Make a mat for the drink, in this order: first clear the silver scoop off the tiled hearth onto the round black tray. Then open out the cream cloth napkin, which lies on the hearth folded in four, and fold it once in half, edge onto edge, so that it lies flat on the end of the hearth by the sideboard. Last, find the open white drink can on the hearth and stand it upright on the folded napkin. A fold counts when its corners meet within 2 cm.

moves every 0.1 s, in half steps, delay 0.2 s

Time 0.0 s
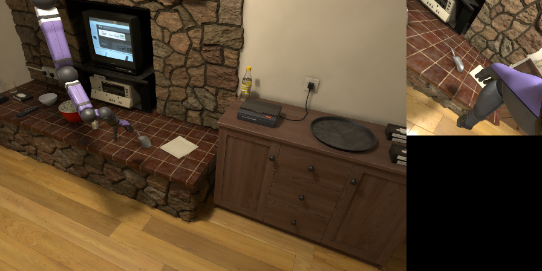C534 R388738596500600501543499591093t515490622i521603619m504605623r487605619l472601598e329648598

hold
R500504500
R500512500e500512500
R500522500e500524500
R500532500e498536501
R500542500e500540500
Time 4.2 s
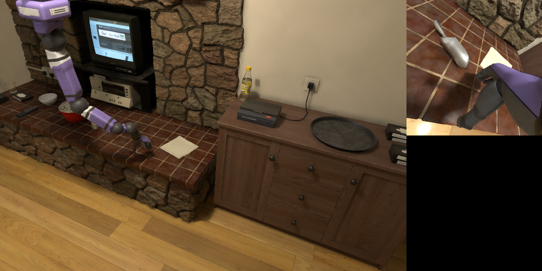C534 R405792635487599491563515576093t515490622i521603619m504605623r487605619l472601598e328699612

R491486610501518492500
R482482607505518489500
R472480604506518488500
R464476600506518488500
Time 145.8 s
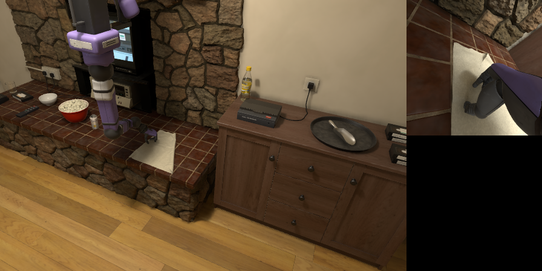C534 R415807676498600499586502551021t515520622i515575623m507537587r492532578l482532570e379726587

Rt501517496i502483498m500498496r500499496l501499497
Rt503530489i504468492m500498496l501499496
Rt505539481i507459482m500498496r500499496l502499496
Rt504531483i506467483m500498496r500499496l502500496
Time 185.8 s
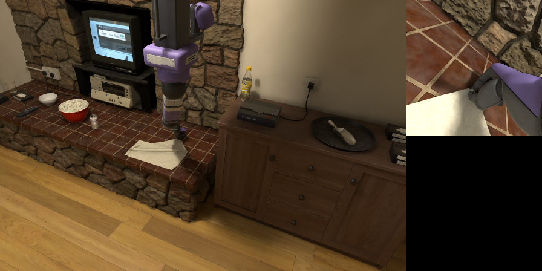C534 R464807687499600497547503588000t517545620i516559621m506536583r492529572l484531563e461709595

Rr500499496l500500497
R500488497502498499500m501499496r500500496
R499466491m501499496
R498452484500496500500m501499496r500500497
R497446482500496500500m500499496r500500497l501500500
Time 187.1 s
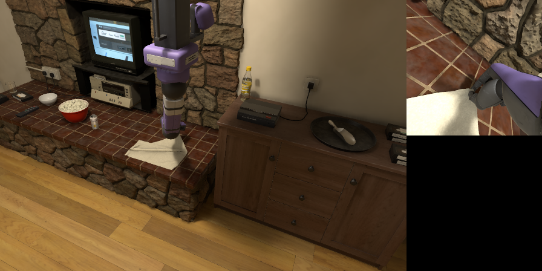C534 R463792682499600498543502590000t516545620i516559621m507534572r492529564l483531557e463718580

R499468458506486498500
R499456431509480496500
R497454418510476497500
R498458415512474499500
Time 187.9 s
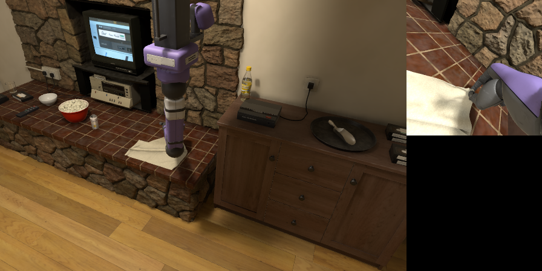C534 R463779660500599510519490598000t516545620i516559621m507533570r492529564l483531557e471726550

R500502408511472502500
R499518410513472501500
R497530411513472501500
R497536411512472499500
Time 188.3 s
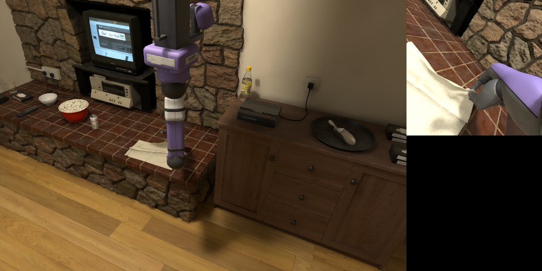C534 R463778641497598518500482598000t516545620i516559621m507533570r492529564l483531557e475725525

R496536414512472499500
R497536421510476500500
R497536435508480501500
R498536447507482500500
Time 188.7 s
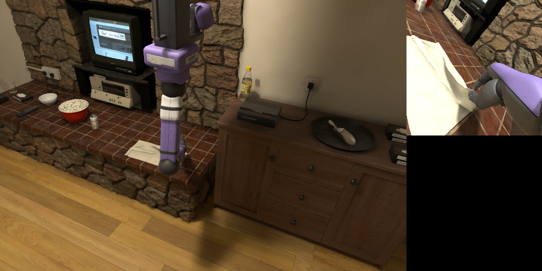C534 R462785623494596526481474594000t516545620i516559621m507533570r492529564l483531557e468720508

R498538457
R498540460500494500500
R500544463
R501546467500498500500
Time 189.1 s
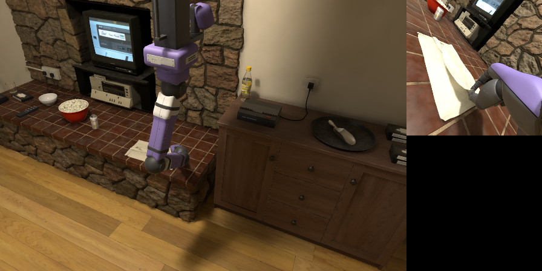C534 R461792612491595529472470591000t516546619i516559621m507533570r492529564l483531557e452717507

R500544470
R500538473
R501524484
hold
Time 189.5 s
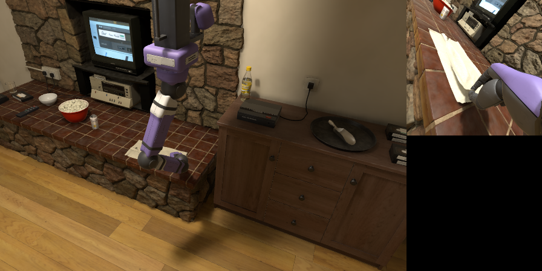C534 R461801605491595529471469590000t516546619i516560621m507533570r492529564l483531557e442717515

hold
hold
hold
hold
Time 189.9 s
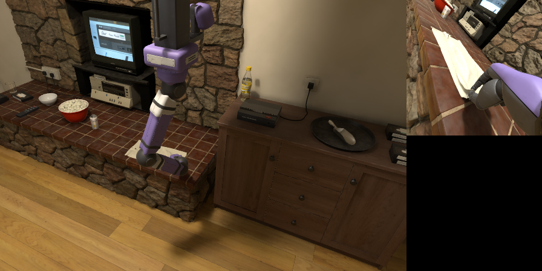C534 R461803604491595529470469590000t516546619i516560621m507533570r492529564l483531557e439717520

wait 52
R500502493
R501502487
hold
hold
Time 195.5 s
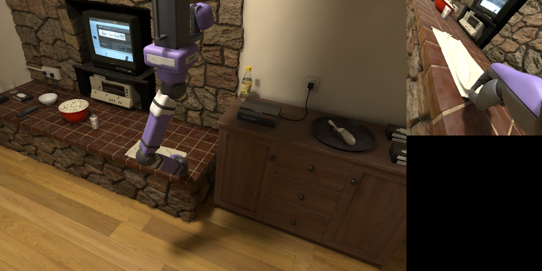C534 R461803603491595529470469591000t516546619i516560621m507533570r492529564l483531557e438717521

R502500499500498500500
R502500499
hold
hold
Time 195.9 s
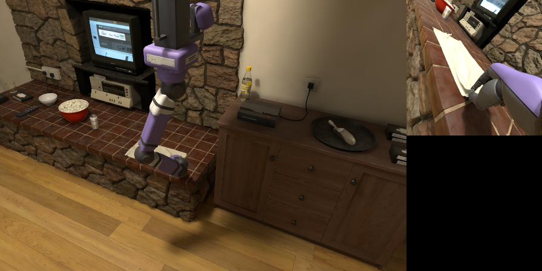C534 R461803602490595529470469590000t516546619i516560621m507533570r492529564l483531557e436717525

hold
R500500500t500508496i501492498m500500501r499500500l500500502
Rt499495500i500501500m500500506r499500503l500501504
Rt499480502i499511501m500502512r499502510l500501511
Rt499475503i499515502m499503513r500501508l500500508
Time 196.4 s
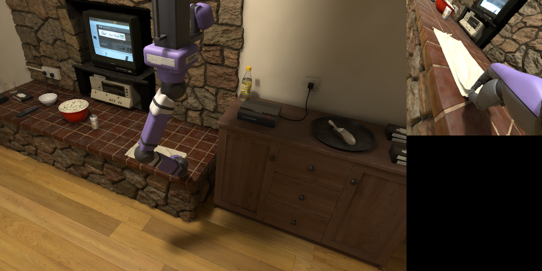C534 R461803602490595529470469590000t516546619i516560621m507533570r492529565l483531557e436717526

Rt499478502i499514501r500501505l500500506
Rt500489501m500501505r500501503
Rt500496500m500501503r500501503l500500502
Rl500501502
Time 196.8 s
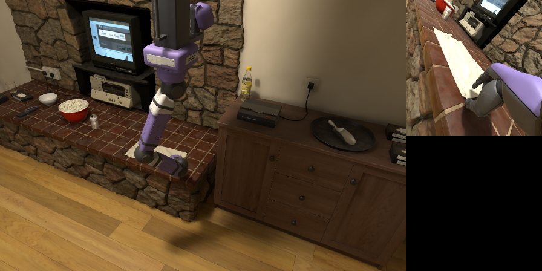C534 R461803602490595529470469590015t515524622i515573623m506535583r492530574l483531565e436717526

Rm500501502r500501502l499501505
hold
Rl500501502
Rl500501501
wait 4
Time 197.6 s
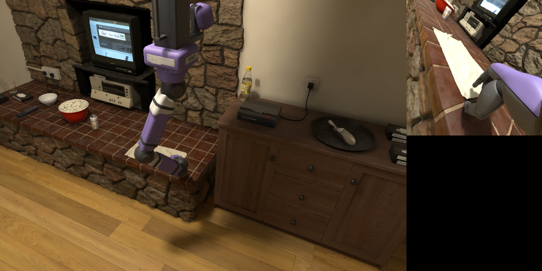C534 R461803602490595529470469590021t515520622i515575623m506536587r492532578l482532570e436717526

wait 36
R504478499498502501500
R511458495496504501500
R524460492486510498500
R537476490478516496500
R551486485475520496500
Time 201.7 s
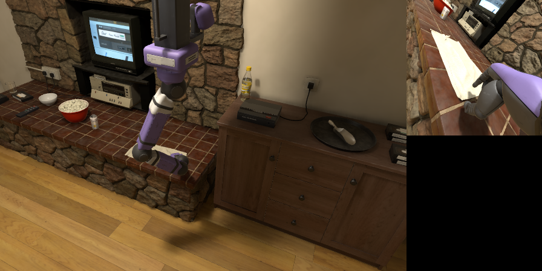C534 R463798602491596527472471592021t515520622i515575623m506537587r492532578l482532570e433716527

R555488490478526496500
R554490496479528495500
R554490493481528494500
R555490494484530495500
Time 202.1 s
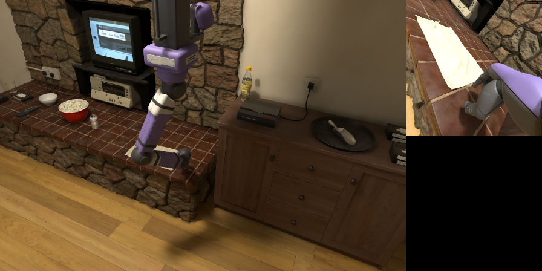C534 R473795599496599511486488598021t515520622i515575623m506537587r492532578l482532570e434715518

R553490501489532495500
R548490505492534496500
R545490504493534497500
R542486507496534498500
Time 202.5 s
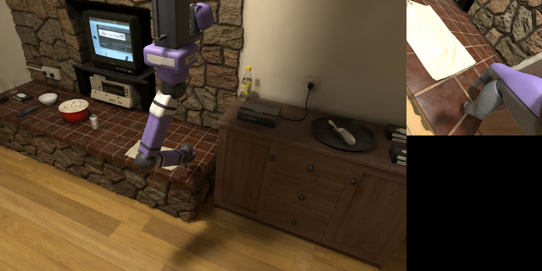C534 R484793598500600501508499600021t515520622i515575623m506537587r492532578l482532570e440714509

R536482509500534500500
R530476508503532500500
R525472507503528500500
R514480505503518500500
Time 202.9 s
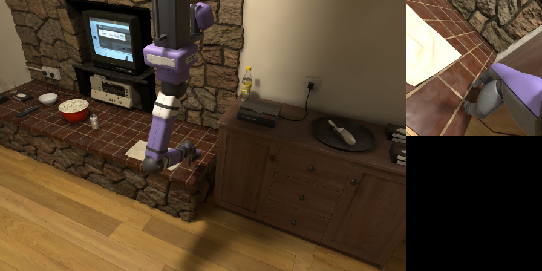C534 R492790599500600499532501595021t515520622i515575623m506537587r492532578l482532570e450715502

hold
hold
hold
hold
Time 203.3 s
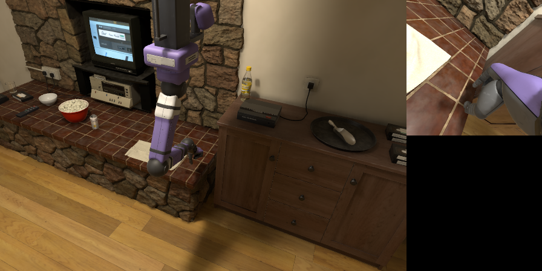C534 R495787600500600501542499591021t515520622i515575623m506537587r492532578l482532570e456715499

B500503500
B500509500
B499517500
B499526500
B499535500
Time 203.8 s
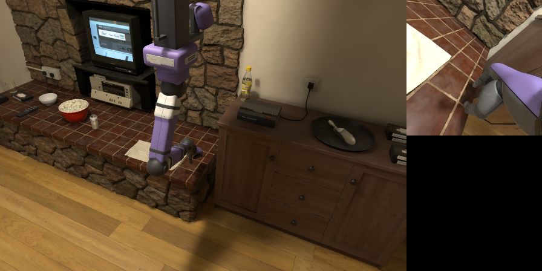C534 R494787601500600501542499591021t515520622i515575623m506537587r492532578l482532570e455715500

B499543500
B499550500
B499556501
B498562501
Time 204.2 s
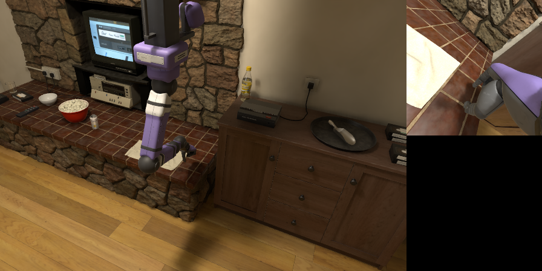C534 R482787606500600501542499591021t515520622i515575623m506537587r492532578l482532570e442715505

B498566500
B498570500
B498572500
B498573501
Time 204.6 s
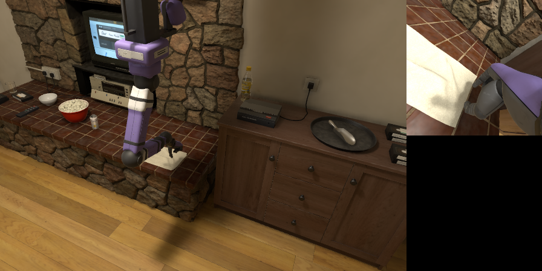C534 R458787617500600501542500591021t515520622i515575623m506537587r492532578l482532570e420715516

B498573501
B498573500
B498571500
B498568500
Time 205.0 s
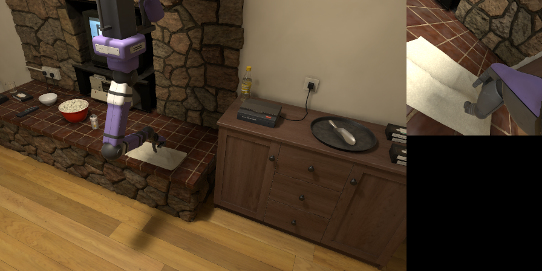C534 R431787630500600501542499591021t515520622i515575623m506537587r492532578l482532570e392715529

B499564501
B499558500
B498552500
B499546500
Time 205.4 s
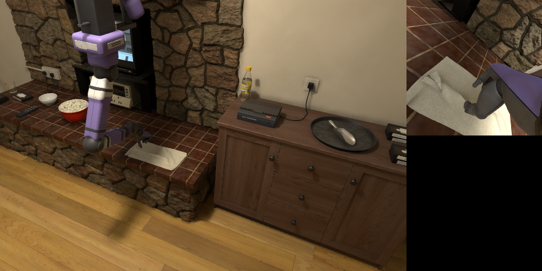C534 R405787642500600501542500591021t515520622i515575623m506537587r492532578l482532570e367715541

B500539501
B499531500
B499522500
B500513500
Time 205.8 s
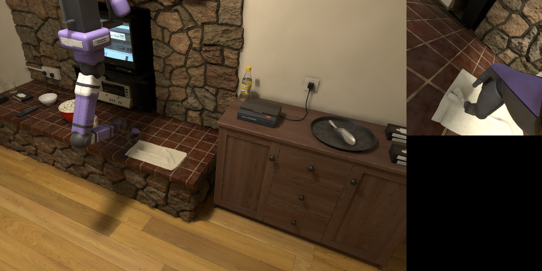C534 R386787651500600501542499591021t515520622i515575623m506537587r492532578l482532570e349715549

hold
hold
hold
hold
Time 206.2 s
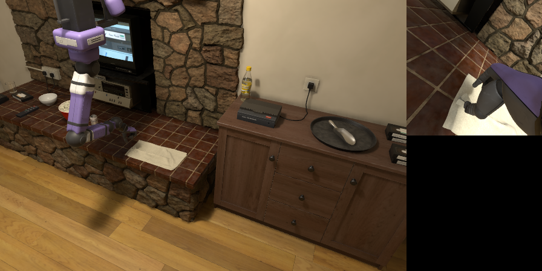C534 R381787653500600501542499591021t515520622i515575623m506537587r492532578l482532570e343715552

hold
hold
hold
hold
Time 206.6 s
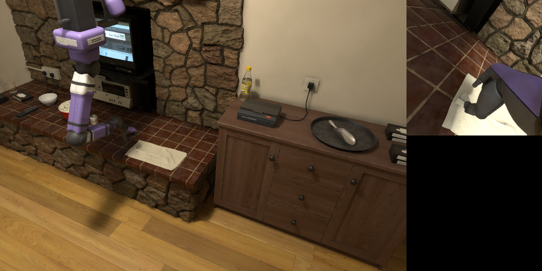C534 R381787653500600501541499591021t515520622i515575623m506537587r492532578l482532570e343715551

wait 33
R507518507489508505500t500503500i500495500
R518536514481518511500i500491499m500500499
R524544522475522513500t500509498i501486498m500499497r500499497l501499498
R520542518475522513500t500501500i500497500m499500500r499500500l501500500
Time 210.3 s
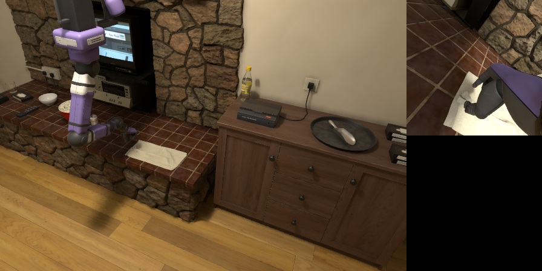C534 R382790653497600496545505589019t515521622i515573623m506537587r492532578l482532570e344716553

R511538512481514509500t501506499i501495500m500499499r500499499l501500499
R507532507489508505500t501510497i501491498m500498496r500499496l501500497
R503528500t500500501i500504500m500500501r500500501l500500501
R503526500i499508501m500501502
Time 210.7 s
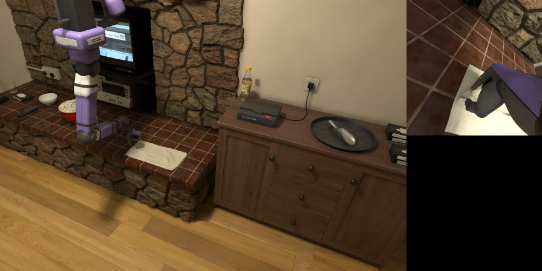C534 R385798656488598483555521581009t515526621i516565623m506536586r491531577l482532569e350721565

R502526499
R500524500
R500516500
R500506500
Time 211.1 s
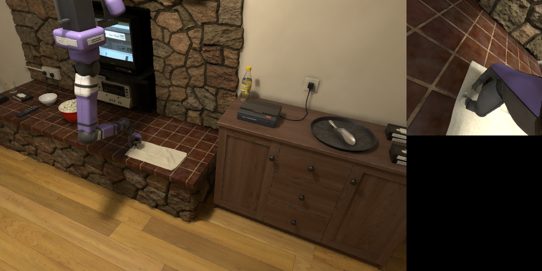C534 R386803656487597481555523580012t515526622i515570623m506536587r491531578l482532570e351722568

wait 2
R501498502t500498500i500501500
Rt500489500i500510500
Ri500511500
Ri500509500
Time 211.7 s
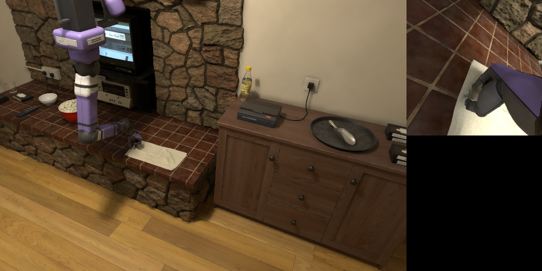C534 R386805656487597481555523580013t515525622i515570623m506536587r491531578l482532570e351723568

hold
hold
hold
hold
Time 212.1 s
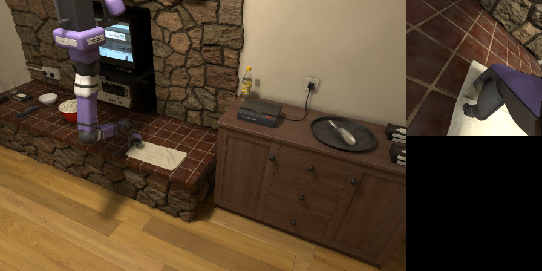C534 R386805656487597481555522580029t515515622i515581623m506536587r491531578l482532570e351723568

hold
Rt500506500i500499500
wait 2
Rt500501500i500499500
Ri500499500
Rt500495500i500499500
Ri500499500
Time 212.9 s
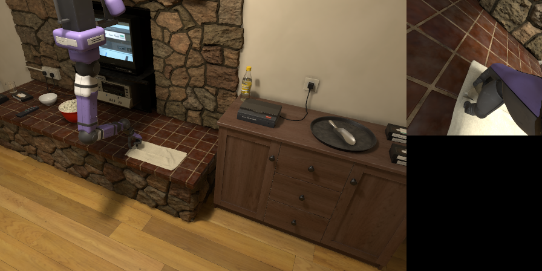C534 R386805656487597481555522580023t515520622i515579623m506536587r491531578l482532570e351723568

Ri500499500
hold
Rt500502500i500503500
Rt500508499i500498500m500499499r500500498l501500499
Rt500504500i500501500m500499500r500500499l501501501
Rt500503500i500499500m500500501
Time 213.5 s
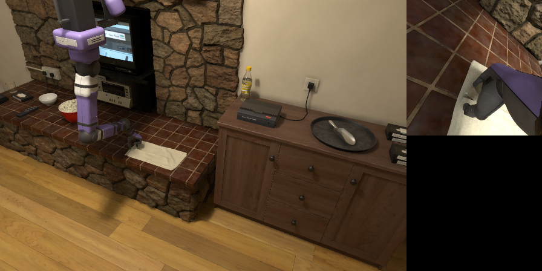C534 R386805656487597481555522580027t515516622i515579623m506536587r491531578l482532570e351723568

Rt500502500m500501500
Rt500503500
Rt500503500
Rt500504500
Rt500504500
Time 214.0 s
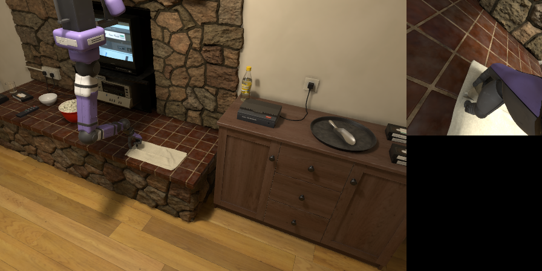C534 R386805656487597481555522580021t515522622i515579623m506537586r491532578l482532570e351723568

Rt500504500
Rt500504500i500504500
Rt500504500
Rt500504500
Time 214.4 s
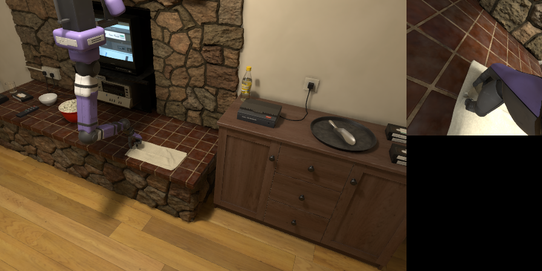C534 R386805656487597481555522580017t515526622i515579623m506537586r491532578l482532570e351723568

Rt500504500i500503500
Rt500504500
Rt500504500
hold
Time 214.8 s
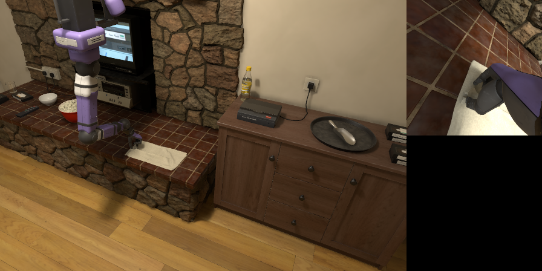C534 R386805656487597481555522580014t515531622i516583623m506537586r491532578l482532570e351723568

Rt499503500
Rt499503500
hold
Rt500502500
Rt500502500
Rt500502500
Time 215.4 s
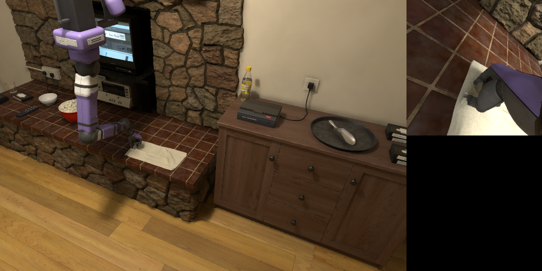C534 R386805656487597481555522580009t515536622i516584623m506537586r491532578l482532570e351723568

Rt500503500
hold
Rt500503500
Rt500503500
hold
Rt500503500m500499500
Rt500504500
Rt500504499
Rt500505499
Rt500506499
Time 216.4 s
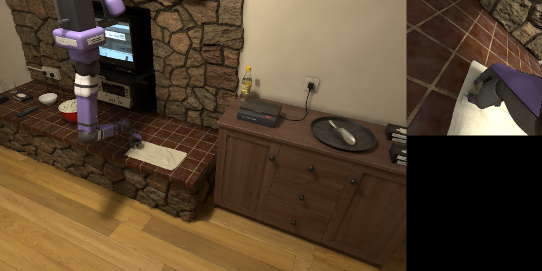C534 R386805656487597481555522580005t516541623i516584623m506537587r491532578l482532570e351723568

Rt499505499
hold
Rt499506499
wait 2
Rt500505497i500497500
Rt500513493i500490500m500498497r500499497l501499498
Rt501519490i501483500m500498496r500499496l501499496
Rt501519491i501483499m500498496l502499496
Rt498496502i499499500m500499501r500500501l500501502
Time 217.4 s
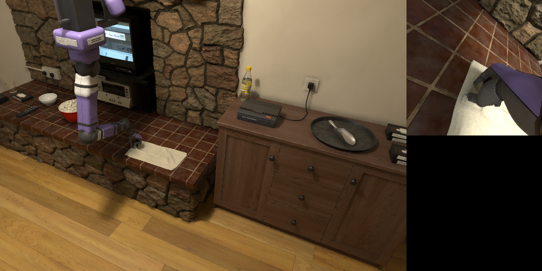C534 R386805656487597481555522580001t516543623i516581623m506538587r491532578l482532570e351723568

Rt497492504i499497500
Rt496493504i499497500
Rt497499501
Rt497502500i500495499
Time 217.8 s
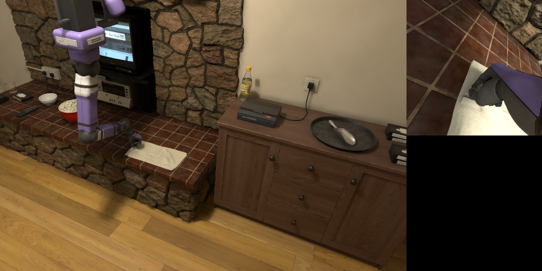C534 R386805656487597481555522580000t518548621i515570623m506537586r492531577l482532569e351723568

Ri501495499
R501500502t497487500i500498500
R502500503t497486500
R502500506
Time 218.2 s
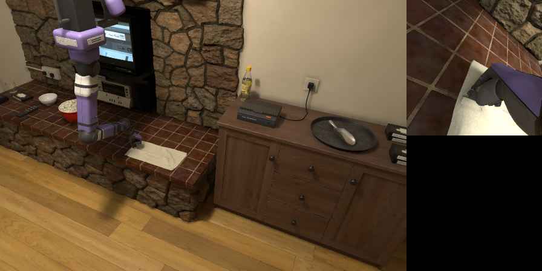C534 R386805656487597481555522580000t518547622i516562622m506537587r492531578l482532570e351723568

hold
R501502502
Rt500499500
hold
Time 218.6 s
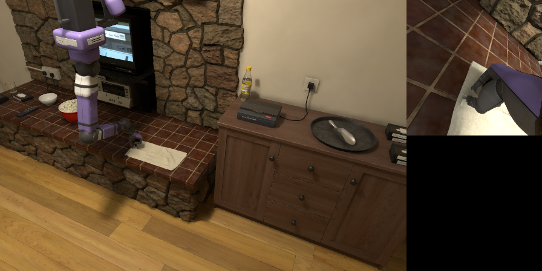C534 R386804657487597482555522580002t515533622i516563622m506537587r492531578l482532570e351723569

hold
Rt500506500i501495499
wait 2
Rt500505500
Rt500504500i499504501
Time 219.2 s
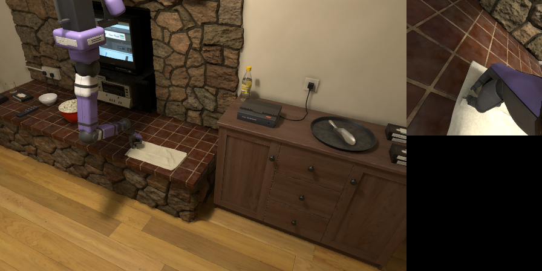C534 R386805657487597481555522580000t515537622i516560622m506537587r492531578l482532570e351723569

Rt500505500
Rt500505499i499509501
Rt500506499i499506501
Rt500506499
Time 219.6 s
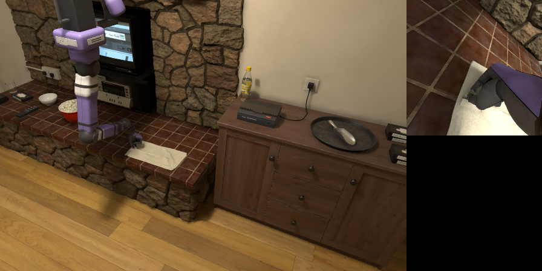C534 R386805657487597481555522580000t515540623i516561622m506537587r492531578l482532570e351723569

Rt500502499i500498500
Rt500508496i501490498m500498497r500500498l501500499
Rt499502499i500498500m500499499r500500499l501500500
Rt499504500i500497500r499500500l500500501
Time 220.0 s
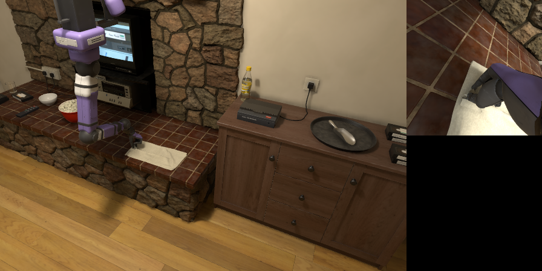C534 R386805657487597481555522580000t516541623i515566623m506538588r492531578l482532570e351723569

Ri500502500r500500501
Rt499505500i500497500
Rt499506499i501496499
Ri501495499
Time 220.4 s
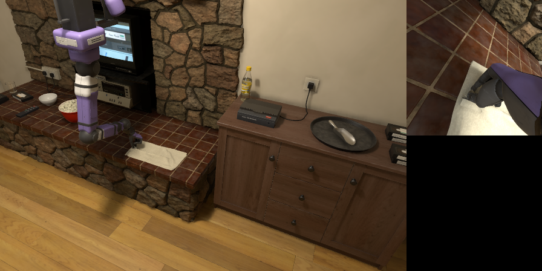C534 R386805657487597481555522580000t516542623i516562622m506538587r491531578l482532570e351723569

hold
Ri499504501
Ri500499500
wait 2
R496490495i501496499
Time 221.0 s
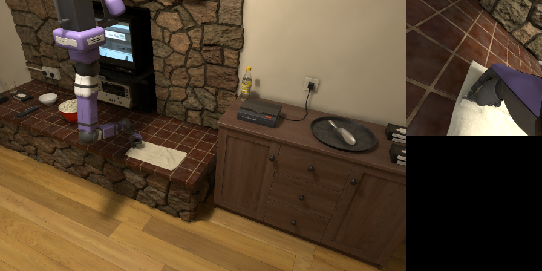C534 R386805657487597481555522580000t516543624i516559622m506538588r492531579l482532570e351723569

R493478488502502499500i501495499
R488476479506502495500
R480482473513504491500i500497499
R476488470516504488500i501496499
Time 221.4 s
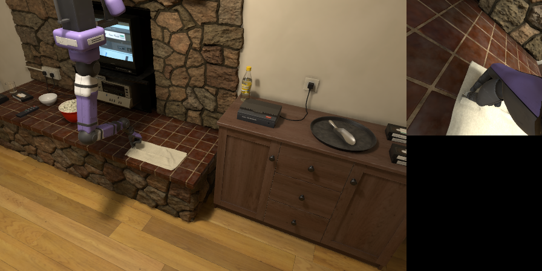C534 R385802656488598483556521580000t516543624i517556621m506538588r492531579l482532570e351722567

R478490469516504488500i501496499
R486494481511504492500
Ri500496499
Ri500496499
